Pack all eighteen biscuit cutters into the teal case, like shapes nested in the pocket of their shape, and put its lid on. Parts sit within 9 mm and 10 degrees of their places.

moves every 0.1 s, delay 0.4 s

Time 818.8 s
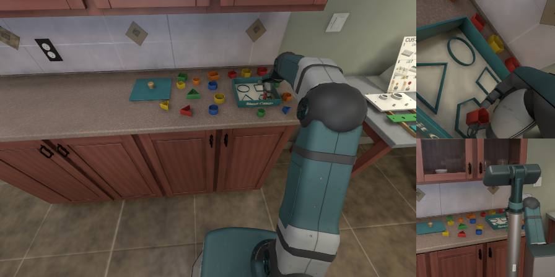C550 R571624426516599501495500600017t515524625i515569626m506544574e554552311 E506550

R491500472501514511500
R491501470502514511500
R490501469502514511500
R490501469502514511500
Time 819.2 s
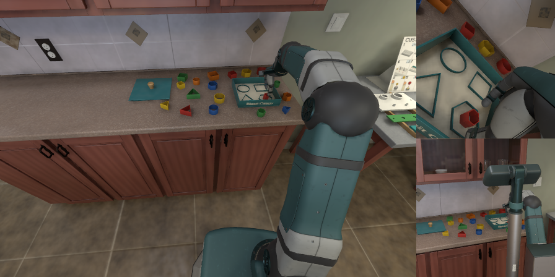C550 R569614421510600500503500600025t515519625i515575626m506544574e553548306 E506550

R491501471502513511500
R492502474502512509500
R494505482502508506500
R496509489501504504500
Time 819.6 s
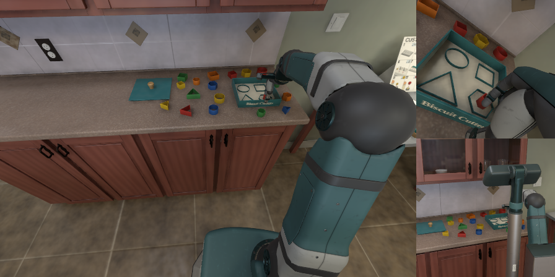C550 R564615409494600503524499597026t515519625i515575626m506544574e551541294 E506550

R498507496500502502500
hold
R500500500
hold
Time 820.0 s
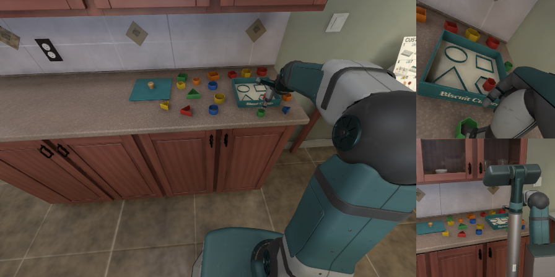C550 R560615399482598509540499592026t515519625i515575626m506544574e549537283 E506550

R500502500
R500508500
R500515500499499499500t500507500i500493500
R500518500
R500517500t500507500i500493500
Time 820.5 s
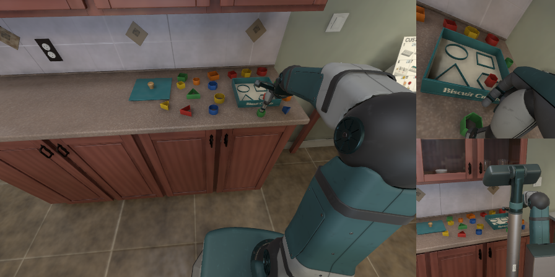C550 R560617397480598509541500591026t515519625i515575626m506544574e549537282 E506550

R500511500t500505500i500494500
Rt500502499i500496499
Rm500500498
hold
